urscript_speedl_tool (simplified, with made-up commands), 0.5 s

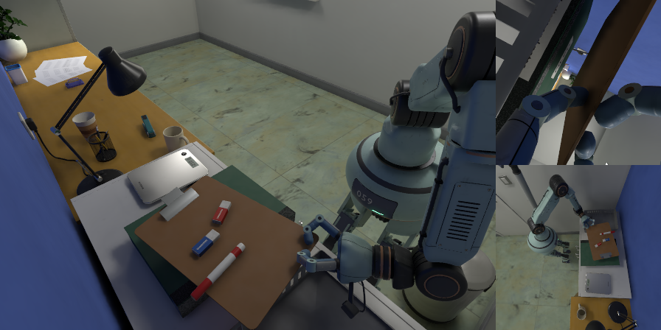R 75 518 329, -93 19 30, -15 -98 14, 15, tips 0 3 144, 17 13 109, -16 15 109. Camera 632, -2 66 76, 100 3 0

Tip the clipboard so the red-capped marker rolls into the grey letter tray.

speedl(in_tool([0.043, -0.027, -0.075, -0.02, -0.12, 0.03]), a=5)
rq_move(212)
set_thumb([0.000, 0.000, 0.000])
set_index([0.000, 0.000, 0.000])
set_middle([0.000, 0.000, 0.000])
